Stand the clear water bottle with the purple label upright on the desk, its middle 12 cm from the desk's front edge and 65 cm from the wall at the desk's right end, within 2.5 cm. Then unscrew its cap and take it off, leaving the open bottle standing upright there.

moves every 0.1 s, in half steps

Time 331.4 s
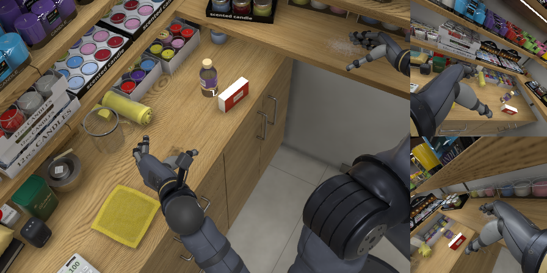C554 R585722474414545524526497597096t515488623i521606624m504606625r487607622l472604602e668738384 L464709393526547585595504469096t515512623i521394624m504394625r487393622l472396602e520737299

Lt500499500i500501500m500501500r500501500
R488500500 L498498504500506507500t500491501i500509501m500509500r500509500l500507504
R470500501500502500500 L496496509502514520500t500488501i500514501m500512500r500512500l500509505
R450500502499504498500e450518518 L494494513504520526500t500485501i500513501m500512500r500512500l501509504
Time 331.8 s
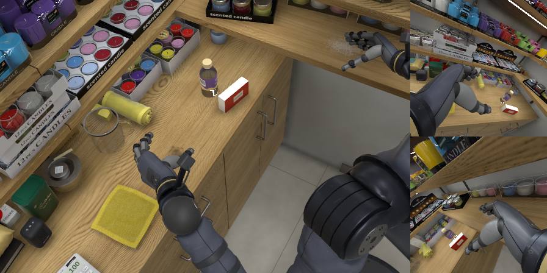C554 R582722474414545524526497597096t515488623i521606624m504606625r487607622l472604602e664740384 L464708394527548583593511464085t515504624i521404625m504402625r487402622l472402606e518737298

R434500502498504497500e452516537 L494496513502522527500t500487500i500512500m500512500r500512500l501510504
R421500504499504498500e452514553 L495494515503522528500t500496500i500501500m500501500r500507500l500506502
R413502509499506498500e446512562 L496492514503522528500t500485500i500508500m500505500r500506500l500506501
R408502512499506498500e436508565 L496492514503522528500t500497500i500501500m500501500l500503500
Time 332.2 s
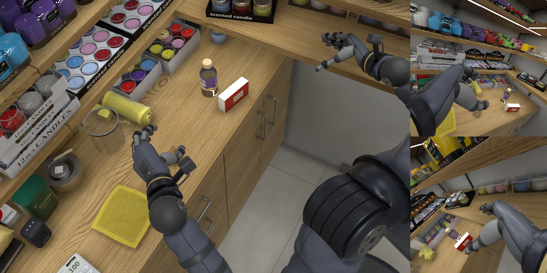C554 R563723475416547528530498595096t515488623i521606624m504606625r487607622l472604602e653743395 L463707398530554579579532448058t515487625i521416626m504412625r488414622l473415610e513734296

R403502513496506498500e437502574 L495494515503522528500t501486499i500507500m500505500
R402502515496506498500e440492584 L495494515505522527500t500504500i500499500
R405502521498506497500e443484589 L495494515504522526500m500503500
R407504524498506497500e443476589 L496494514502522527500
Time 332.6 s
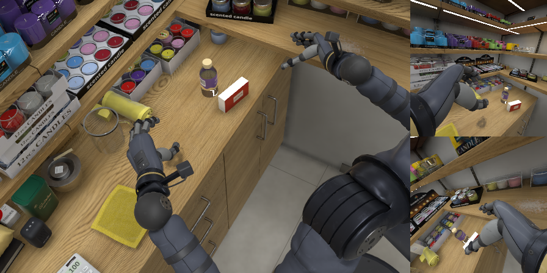C554 R544723478418549530534499594096t515488623i521606624m504606625r487607622l472604602e639742412 L462706400531557576563547438057t515487625i521416626m504415625r488415622l473416611e506731297

R408504526499506498500e439468586 L496492514503522528500
R408504526499506498500e437460583 L496492514503522528500
R408506529498504497500e434452578 L496494514503522528500
R411506534498504497500e427454557 L496494514503520528500
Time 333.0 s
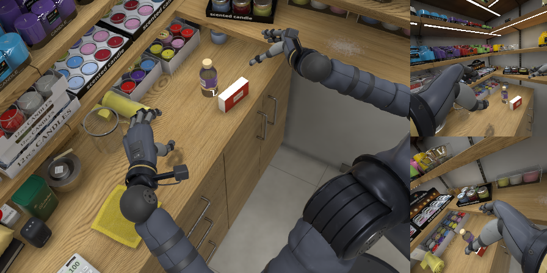C554 R521725486421551534539499592096t515488623i521606624m504606625r487607622l472604602e624733430 L461705404530564571537561430059t515490625i521416626m504416625r488415622l473416611e500728300

R416504535496506498500e419464529 L496494514503520528500
R420504530496506498500e419468513 L498494513503522528500
R428504528499504498500 L495492512502522527500
R442504524499502498500 L496492514502522527500
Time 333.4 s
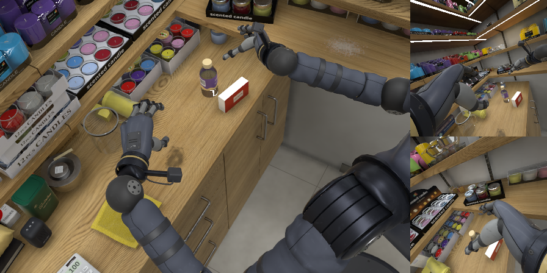C554 R504726493423552537543499590096t515488623i521606624m504606625r487607622l472604602e607725435 L460703406528569567512567427059t515490625i521416626m504416625r488415622l473416611e494726305

R458504520499502498500 L497494515503522528500
R475502512 L499496510502516520500
L502496503501508509500
L502498499
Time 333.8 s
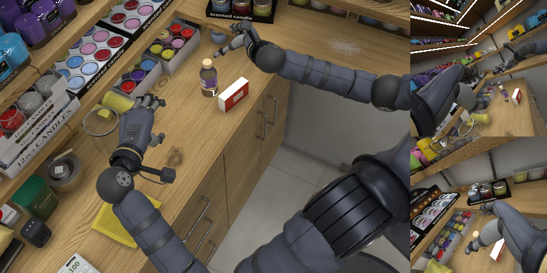C554 R500726495424553537543500590096t515488623i521606624m504606625r487607622l472604602e601722435 L460703408526571565496568427059t515490625i521416626m504416625r488415622l473416611e490724309

hold
hold
R500506500 L500504500
R500514500e498512501 L501514502e502514499
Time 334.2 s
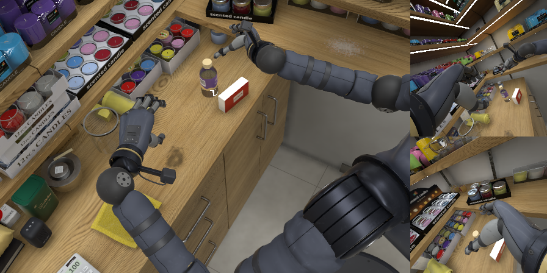C554 R500727495424553537543500590096t515488623i521606624m504606625r487607622l472604602e601722435 L460703408526571565496568427059t515490625i521416626m504416625r488415622l473416611e490724309

R500526500e499526503 L501526502e500528500
R500536500e498538501 L500536500e500538500
R500546500e499542498 L500544500e504544500
R500552500e501544497 L500552500e506546499
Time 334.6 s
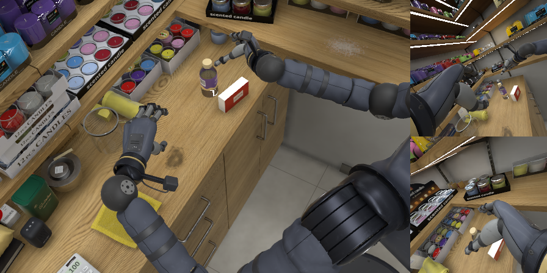C554 R500735495424553537543500590096t515488623i521606624m504606625r487607622l472604602e601730435 L460711408526571566496569427059t515490625i521416626m504416625r488415622l473416611e490732309

R500546500e500542500 L500548500e503544498
R502540499e500540500 L500540500e500542500
R502538499e500540500 L500538500e500540500
R500540500e500540500 L500540500e502540499
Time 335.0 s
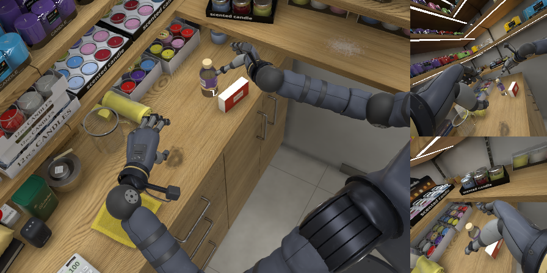C554 R500746495424553537543500590096t515488623i521606624m504606625r487607622l472604602e601739434 L460722408526571566496569427059t515490625i521416626m504416625r488415622l473416611e490741309

R500536500e498538501 L502538499e499540498
R500536500e498540501 L500536500e499540498
R500540500e500540500 L500540500e500542500
R500542500e500540500 L500540500e502542499
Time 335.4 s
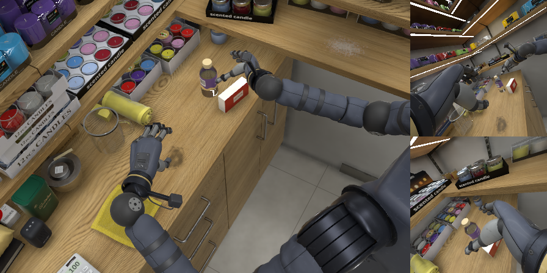C554 R500754495424553537543500590096t515488623i521606624m504606625r487607622l472604602e601748435 L460731408526571565496569427059t515490625i521416626m504416625r488415622l473416611e490750309

R500540500e500540500 L500540500e502540499
R500538500e500540500 L500538500e499540498
R500540500e500540500 L502540499e500542500
R500536500e498540501 L500536500e500540500
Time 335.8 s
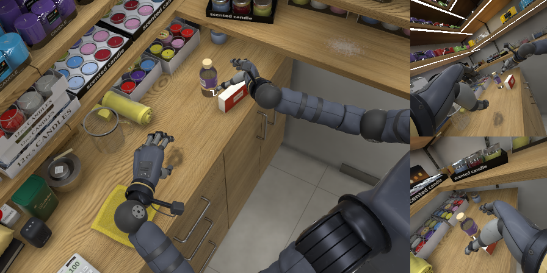C554 R500763495424553537543500590096t515488623i521606624m504606625r487607622l472604602e601757435 L460740408526571565496568427059t515490625i521416626m504416625r488415622l473416611e490759309

R502528499e499538503 L500528500e496536500
R502516499e499524503 L501516502e495522499
Le499508498
hold
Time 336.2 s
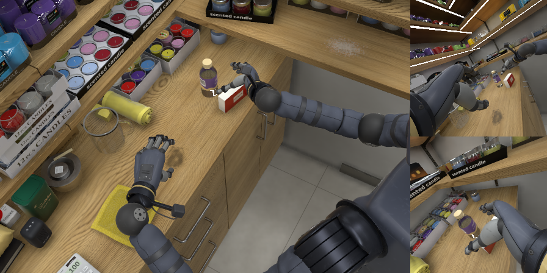C554 R500766495424553537543500590096t515488623i521606624m504606625r487607622l472604602e601762435 L460743408526571566496569427059t515490625i521416626m504416625r488415622l473416611e490764309

hold
R500502500
hold
R496502505t500505501i500495501m500495500r500495500l500497502
R488504519
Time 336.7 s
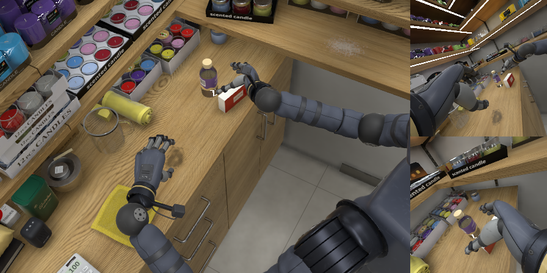C554 R499766495424553537543500590096t515489623i521604625m504605625r487605622l472604603e600762435 L460743408526571565496568427059t515490625i521416626m504416625r488415622l473416611e490764309

R479510531498496501500t500505501i500495501m500495500r500495500l500497502
R472516539499488503500t500505501m500499500l500498501
R471522542502482503500t500510502i500495501m500499500 L500500500
R470524541503478505500t499500500i500500499m500499500
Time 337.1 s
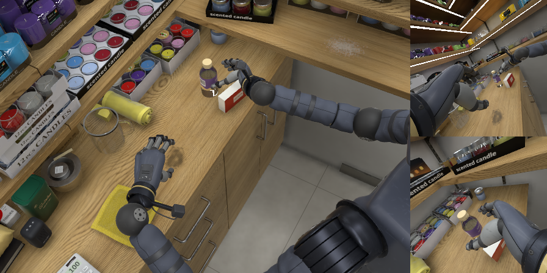C554 R494769502421552532538500593089t515496625i521599626m504601625r488600622l472600605e597758438 L460743408526571565496568427059t515490625i521416626m504416625r488415622l473416611e490764309

R469528539501476506500t500497499i500501499
R467532535501476506500m500499500
R470532527502478503500i500501500
R476526519502482503500e483472515
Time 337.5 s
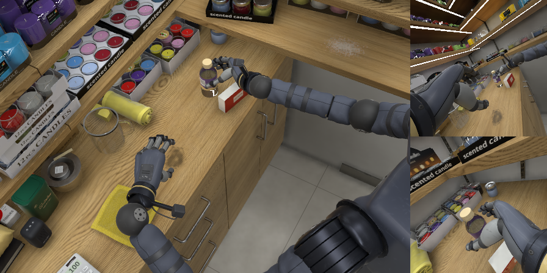C554 R486776510414548517519500598090t515495624i521599625m504600625r488600622l472600605e594752441 L460743408526571565496568427059t515490625i521416626m504416625r488415622l473416611e490764309

R485516511502488503500e489476513
hold
hold
R500500500
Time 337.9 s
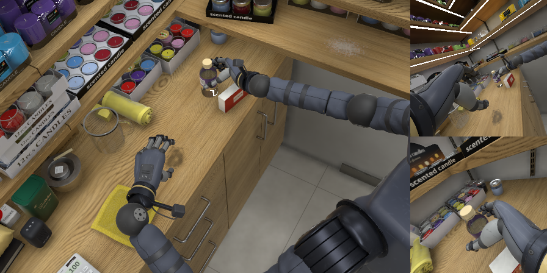C554 R484778511412547512514500599090t515495624i521599625m504600625r488600622l472600605e593749443 L460743408526571565496568427059t515490625i521416626m504416625r488415622l473416611e490764309

hold
hold
Rt500506500i500494500m500495500r500495500l500499501
hold
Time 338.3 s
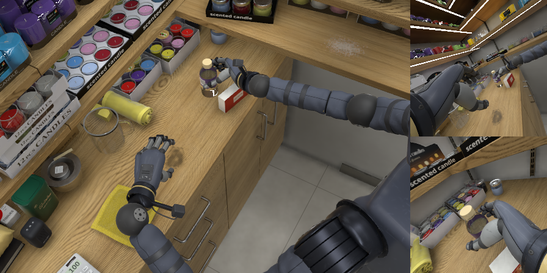C554 R484778511413547513514500599083t515498624i521595625m504597625r488597622l472600605e592749442 L460743408526571565496568427059t515490625i521416626m504416625r488415622l473416611e490764309

Rt500505500i500494500m500495500r500495500l500497501
Rt500506500i500494500m500495500r500495500l500495502
Rt500506500i500494500m500495500r500495500l500495502
Rt500505500i500494500m500495500r500495500l500494502
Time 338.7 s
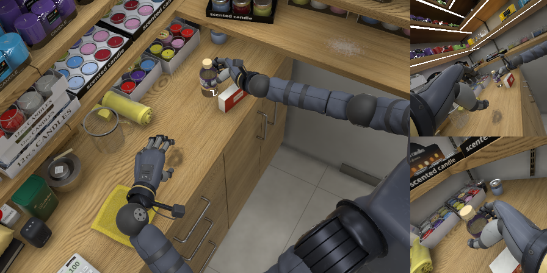C554 R484778511413547513514500599069t515505624i521588625m504590625r488591622l473590609e592749442 L460743408526571565496568427059t515490625i521416626m504416625r488415622l473416611e490764309

Rt500505500i500494500m500495500r500495500l500495501
Rt500505500i500494500m500495500r500495500l500497500
Rt500505500i500494500m500495500r500495500l499501499
Rt500505500i500499500m500495500r500495500l499503498
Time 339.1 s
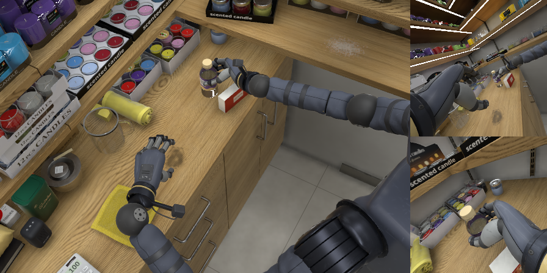C554 R484778511413547513514500599057t515511624i521581625m504584625r488585622l473583611e592749442 L460743408526571565496568427059t515490625i521416626m504416625r488415622l473416611e490764309

Rt500504500m500495500r500495500l499503498
Rt500499500i500501500m500495500r500495500l499503498
Rt500508500i500495500m500498500r500495500l499508498
Rt501519498i500490499m500496499l499507498
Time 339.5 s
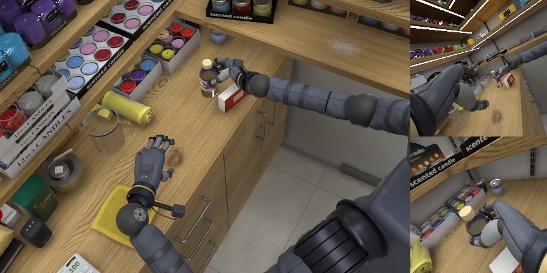C554 R484778511413547513514500599053t515512625i521580625m504582626r488579622l473587610e592749442 L460743408526571565496568427059t515490625i521416626m504416625r488415622l473416611e490764309

Rt502529494i500485498m500494498r500497500
Rr500496499l500501500
R500494496t501527494i499484498m500491499l500499500 L500500507497502502500
R496482489500496500500m500490499r500495499 L500498523492508507500
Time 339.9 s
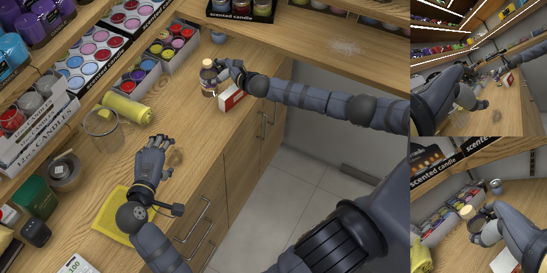C554 R484778511413547513514500599048t516517624i521579625m504581625r487579621l473589609e593749442 L460743409526572565495568427059t515490625i521416626m504416625r488415622l473416611e489763309

R488470475500494500500 L498496536488514512500
R480466458500492500500l500499500 L498496540486518513500
R474470439500490500500 L497496543485518514500
R469476423500488500500 L499498545484518516500
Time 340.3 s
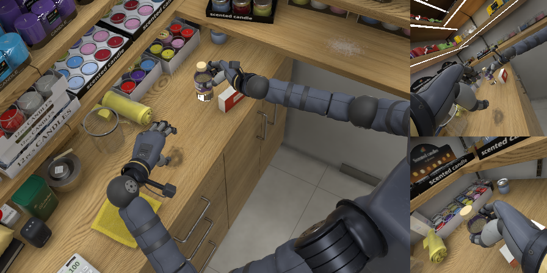C554 R479771500412547506507500600047t515517624i520578625m504580625r487578621l473587609e594750442 L459743418526582552478557421059t515490625i521416626m504416625r488415622l473416611e480756318

R464482415500488500500e498506492 L500498547484518516500
R463486413500488500500e494496501 L500498547486520515500
R460488412500486500500e491488505 L498500548486520515500
R459494410498486501500e486480508 L498500548484518516500
